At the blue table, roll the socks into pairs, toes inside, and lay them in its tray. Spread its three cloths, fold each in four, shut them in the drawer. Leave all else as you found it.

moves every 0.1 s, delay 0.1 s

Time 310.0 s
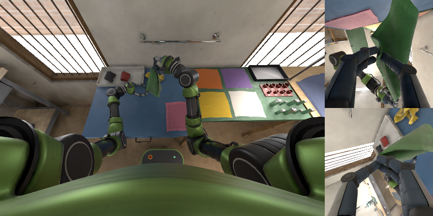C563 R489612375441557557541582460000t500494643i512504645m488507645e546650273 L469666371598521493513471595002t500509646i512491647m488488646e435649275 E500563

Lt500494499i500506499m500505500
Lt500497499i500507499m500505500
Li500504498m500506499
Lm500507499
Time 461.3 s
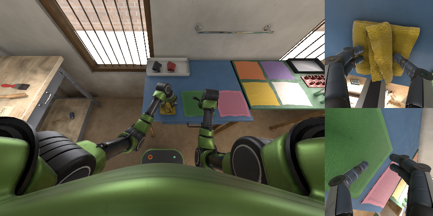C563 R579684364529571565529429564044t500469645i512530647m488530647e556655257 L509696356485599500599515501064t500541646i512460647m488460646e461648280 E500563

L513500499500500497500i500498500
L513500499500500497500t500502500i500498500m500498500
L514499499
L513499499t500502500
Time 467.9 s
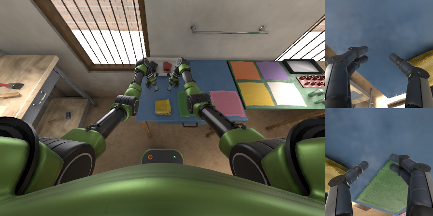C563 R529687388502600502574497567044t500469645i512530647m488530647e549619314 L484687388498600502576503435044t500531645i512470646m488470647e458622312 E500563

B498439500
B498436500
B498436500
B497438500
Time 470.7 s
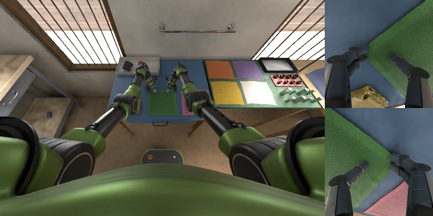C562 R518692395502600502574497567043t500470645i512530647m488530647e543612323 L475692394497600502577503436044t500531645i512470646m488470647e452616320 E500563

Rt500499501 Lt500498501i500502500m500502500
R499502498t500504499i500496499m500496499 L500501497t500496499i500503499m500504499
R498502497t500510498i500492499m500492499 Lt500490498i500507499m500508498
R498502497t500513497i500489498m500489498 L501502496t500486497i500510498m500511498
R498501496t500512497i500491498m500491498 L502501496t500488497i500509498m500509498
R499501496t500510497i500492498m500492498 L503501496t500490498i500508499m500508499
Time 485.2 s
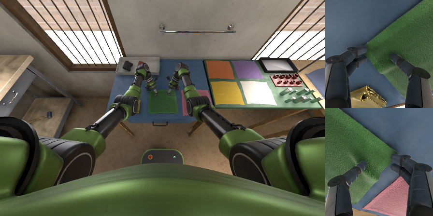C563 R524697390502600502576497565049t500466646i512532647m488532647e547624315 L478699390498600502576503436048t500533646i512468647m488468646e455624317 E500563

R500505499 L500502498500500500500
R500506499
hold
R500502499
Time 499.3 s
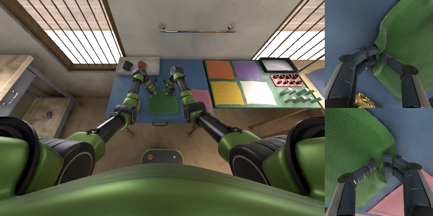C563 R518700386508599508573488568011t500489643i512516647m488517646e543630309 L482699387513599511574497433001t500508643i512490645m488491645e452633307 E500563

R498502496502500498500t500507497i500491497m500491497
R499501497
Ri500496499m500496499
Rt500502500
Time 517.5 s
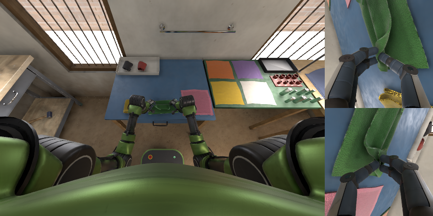C564 R519689352456568558450427547000t500493643i512511646m488507645e554653245 L480689351543569558465573441000t500508643i512490645m488492645e444653246 E500563

R501505493503494495500 L500505495502504503500
R501505494503495495500 L500505495502504503500
R501504495503495496500 L500505494502503502500t500492497i500507497
R501502496
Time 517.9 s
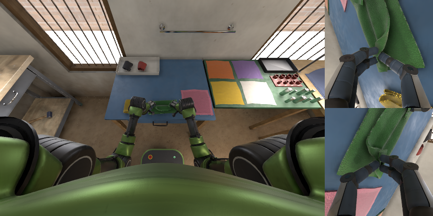C564 R520691350456569558443429540000t500493643i512511646m488507645e554653242 L480691350544569558460573444000t500508643i512490645m488492645e444653244 E500563

R501501497 L500501498501501501500
Li500508497
hold
L499499499m500506497
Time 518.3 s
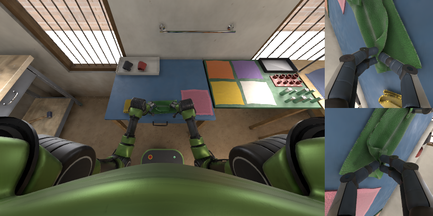C564 R520692350455569557440429538000t500493643i512511646m488507645e555653241 L480692349544569558458573446000t500508643i512490645m488492645e443653243 E500563

hold
R500502498 L499501497
R500505496 L498504496
R500507495 L498506495
R500507495 L498507495
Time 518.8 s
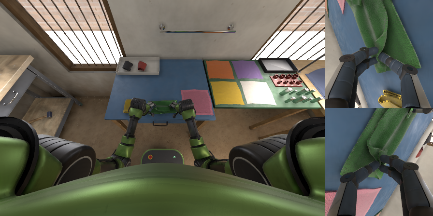C564 R520693349455569557440429538000t500493643i512511646m488507645e555653241 L480693349544569558458573446000t500508643i512490646m488492645e443653242 E500563

R500505496 L498505496
hold
hold
hold
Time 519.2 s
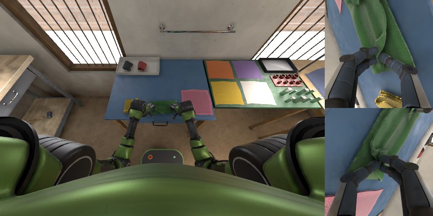C564 R520695348455569557440429538000t500493643i512511646m488507645e555653239 L479695348544568558458573446000t500508643i512490646m488492645e443653241 E500563

R499498500 L500498500
Rt500504499i500494498m500498499 L501497501t500495498i500505498m500503499
R498497501t500497501i500500499m500503501 Lt500503501i500499500m500497501
R498497501t500491503i500505501m500508502 L501497501t500508502i500495501m500493501
R498496501t500487503i500508501m500511502 L501497501t500512502i500491501m500490501
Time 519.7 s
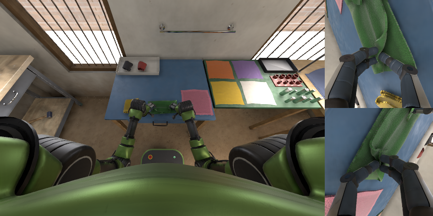C564 R519695348455569557440429538000t500492643i512511646m488508645e555653240 L479694348544569558458573446001t500508644i512490646m488491646e443653242 E500563

R498496500t500491502i500506501m500507501 L502496501t500509502i500494501m500493501
R497496500t500492500i500507500m500508500 L502496501t500508500i500492500m500492500
R497497500t500497500i500503500m500503500 L502496501t500504500i500496500m500496500
R498497501t500495500i500506500m500506500 L502496502t500505500i500494500m500494500
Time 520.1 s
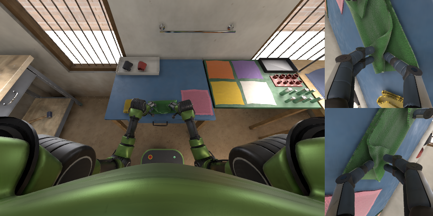C564 R518694349455569557440429538020t500480646i512518647m488518647e555653240 L480693348544569558458573446020t500520646i512482647m488482647e443653242 E500563

R498497501i500504500m500504500 L502497502
R498497501t500494500i500506500m500506500 L502497502t500505500i500494500m500494500
R498497500t500497500i500503500m500503500 L502497501i500496500m500496500
R498497500t500494500i500506500m500506500 L501496501t500506500i500495500m500495500
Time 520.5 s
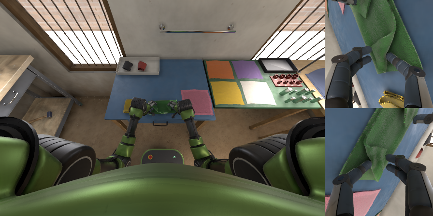C564 R518693349455569557440429538031t500475646i512523647m488523647e555653241 L481692349544569558458573446031t500525646i512476647m488476647e443653243 E500563

R497497500t500497500i500503500m500503500 L501496501t500504500
R497496501t500494500i500506500m500506500 L501497501t500505500i500495500m500495500
L502497501i500496500m500496500
hold
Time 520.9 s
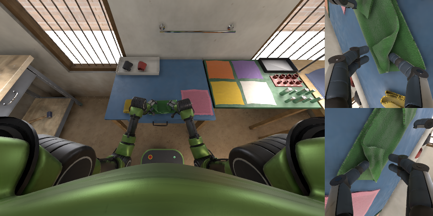C564 R517692350455569557440429538041t500470646i512528647m488528647e554653242 L481691350544569558458573446042t500530646i512471647m488471647e444653244 E500563

R499498500
Lt500501500
hold
R500500499
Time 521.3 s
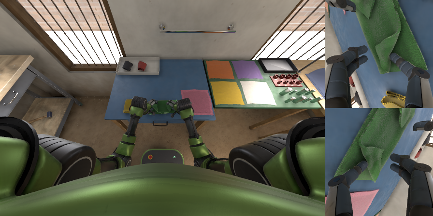C564 R516691350455569557440429538047t500467646i512532647m488531647e554653242 L481691350544569558458573446047t500532646i512469647m488469647e444653245 E500563

hold
hold
hold
L499500500
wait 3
R504499497 L497499496
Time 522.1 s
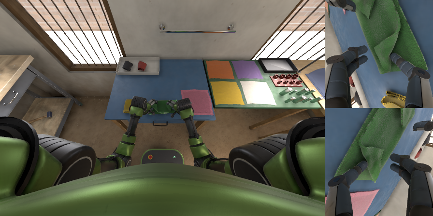C564 R516691350455569557440429538047t500467646i512532647m488532647e554653242 L481691350544569558458573446047t500533646i512469647m488469647e444653245 E500563

R508499495i500501500m500501500 L494499492i500499500m500499500
R511499492 L492500489
R513499491t500499500 L490500487t500501500
R514499490 L489499487m500499500
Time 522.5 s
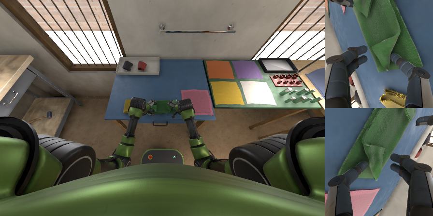C564 R518691349455569557440429538048t500467646i512532647m488532647e555653241 L480691348544569558458573446048t500533646i512468647m488468647e443653242 E500563

R515499490i500501500m500501500 L488499486i500499500
R516499490 L488499486t500501500
R516499489 L487498485
R516498489 L488498485
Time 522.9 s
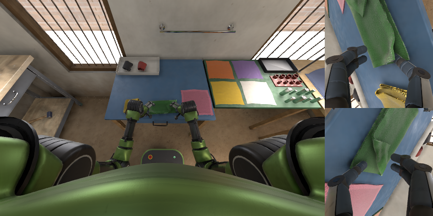C564 R524691345455569557440429538049t500466646i512533647m488533647e555653236 L476691344544568558458573446049t500534646i512467647m488467647e442653238 E500563

R515496489 L488496486
R514495490 L489495487
R513494491 L489494488
R512494492 L490494488
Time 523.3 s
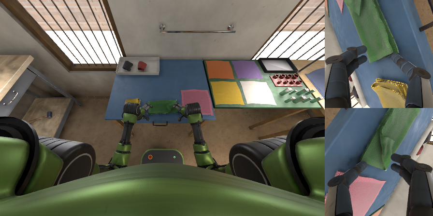C564 R529690342455569557440429538049t500466646i512533647m488533647e556652232 L471690340544568558458573446050t500534646i512467647m488467647e442652232 E500563

R511494493 L492494490
L495496493
R503498497
hold
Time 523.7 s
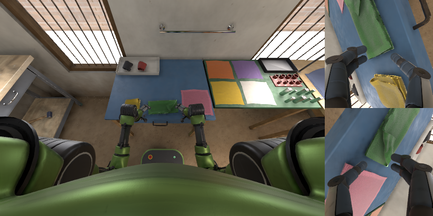C563 R531690343456569558440429538050t500466646i512533647m488533647e553653232 L467689339545569557457573446050t500534646i512467647m488467647e440653232 E500563

hold
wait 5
R500499500500504501500 L498498500500499500500
R500498500499508503500 L496497501500497500500t500499500i500501500
R499497500499511505500 L494496501500496500500
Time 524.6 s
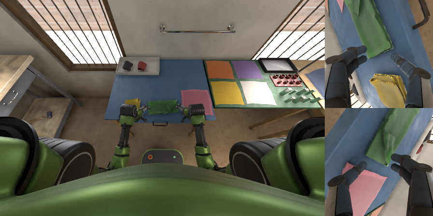C564 R533688340456568558441429538050t500466646i512533647m488533647e555652230 L468688336544569558458573446050t500534646i512467647m488467647e442652229 E500563

R498497500498512505500t500499500 L493496502500495500500
R498496500498513505500 L493496502500495500500
R498496500498513506500i500501500m500501500 L493496502501495499500
R498496500498514506500 L492496502501495499500
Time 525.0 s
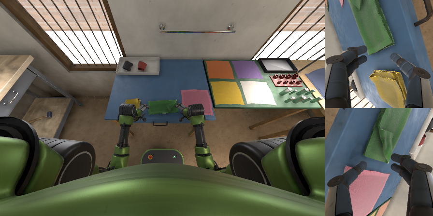C563 R531689343461567563451427548050t500466646i512533647m488533647e553653232 L464688340541569560460573444049t500533646i512468647m488467647e440653232 E500563

R497497500497515506500t500499500 L492496502501495500500m500501500
R497497501497516507500i500501500m500501500 L491495503500494500500
R497497501497516507500t500499500i500501500m500501500 L491495503500494500500
R497497501497517507500 L491495503500494500500
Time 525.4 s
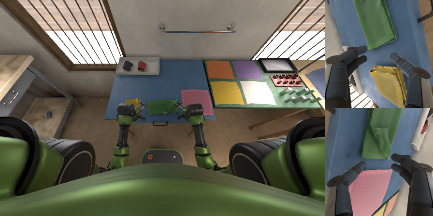C563 R530688343468567567466426558051t500465646i512534647m488534647e554653232 L461687341538568563464573442048t500533646i512468647m488468647e440653232 E500563

R496496501497517507500t500499500i500501500m500501500 L491495503500494500500
R495496501497517507500i500501500m500501500 L491495503501493500500
R496496501497518508500t500498500i500502500m500502500 L490496503501493500500
R495497502497519508500 L489496503501493500500
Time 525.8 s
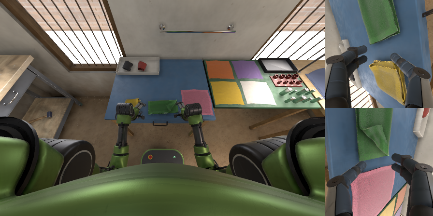C564 R531685342476567570485426565053t500464646i512534647m488534647e556652231 L460684340533568566469573439048t500533646i512468647m488468647e443652230 E500563

R495497502497519508500 L489496503500493500500
R494497502496519507500 L489496504500493500500
R495497502496520507500t500499500i500501500m500501500 L489496504500493500500t500499500i500501500m500501500
R494497503496520506500 L489497504501493499500
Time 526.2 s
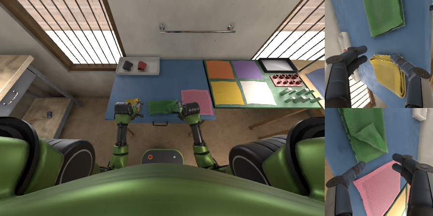C563 R528686345487568572508428569056t500463646i512536647m488536646e554654235 L454684344527568568474574438048t500533646i512468647m488468647e441653233 E500563

R493498503496520506500t500498500i500502500m500502500 L489497504501492499500
R492497503495520507500t500499500 L488498504501492499500
R492497503495521507500t500499500 L488498505500492500500
R492497503495521507500 L488498505500493499500
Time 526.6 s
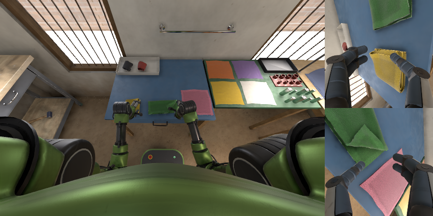C564 R527684344498571570530433568058t500462646i512537647m488537646e556653236 L451682343521567571481574436047t500533646i512469647m488469647e444652231 E500563

R491497504496521507500t500499500i500501500m500501500 L488498505500493499500
R491498504496521507500 L487498505500493498500
R492498504496520506500t500499500 L488498504499493499500
R494498502497514504500 L492499502499495499500
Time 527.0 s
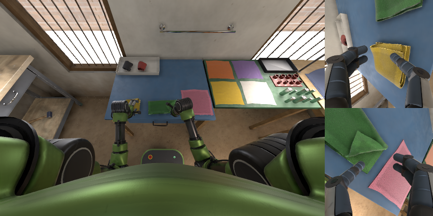C564 R524683345510575565552440561060t500461646i512538647m488538646e555653241 L447681345516567573488575434047t500533646i512469647m488469647e444653233 E500563

R497499501498507502500 L496499501
hold
L500499499
hold
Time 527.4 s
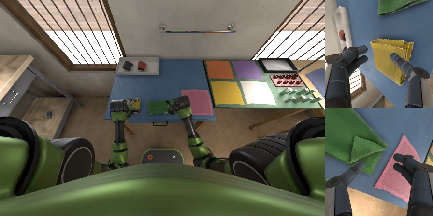C564 R523683346515578561561444556060t500461646i512538647m488538646e554653244 L445681346513567573492574433047t500533646i512469647m488469647e444653234 E500563

R500499499500501501500t500499500i500501500m500501500 L500499499500499500500
R497499501499508503500 L496499501500497499500
R495498502497515505500i500502500m500502500 L492499504500495499500
R493498504496519506500t500499500 L488499505500493499500
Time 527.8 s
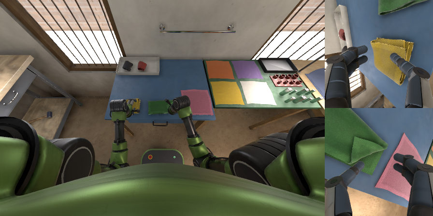C564 R523683346517579560565446553061t500460646i512538647m488538646e554653244 L444681346512567573493574433047t500533646i512469647m488469647e444653234 E500563

R492498504495521506500t500498500 L487498506500493498500
R491499505495521505500 L487498505500492498500
R491499504494521504500i500501500m500501500 L487499505500493498500t500499500i500501500m500501500
R491499505494521503500 L487499505499493498500
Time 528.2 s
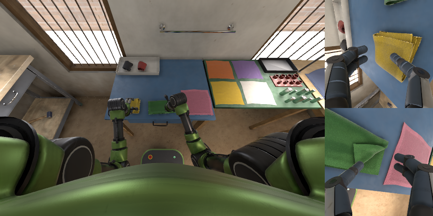C564 R520683348525583549580453538064t500459646i512540647m488540646e552653249 L439681348507567574501574433047t500533646i512469647m488469647e444653236 E500563

R492499505493521502500t500499500i500502500m500502500 L487499505499493499500
R491500505493521502500 L487498505499492499500
R491500505494521502500t500499500 L488499505500492499500
R492500505494521502500 L488499505500493498500
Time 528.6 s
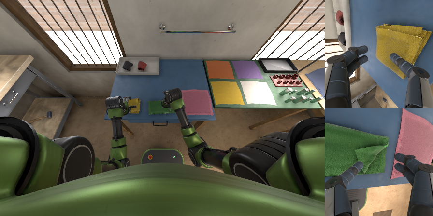C564 R517683349534588535589458519066t500458646i512541647m488541646e548652257 L435681350502568573508573432045t500532646i512469647m488470647e444653239 E500563

R492500505494520502500t500499500i500501500m500501500 L488499505500493498500
R492500505494519503500 L488499505499493498500
R493500505495519503500t500499500i500501500m500501500 L488499505499493499500
R494501505495519502500t500499500i500501500 L488499505500494499500
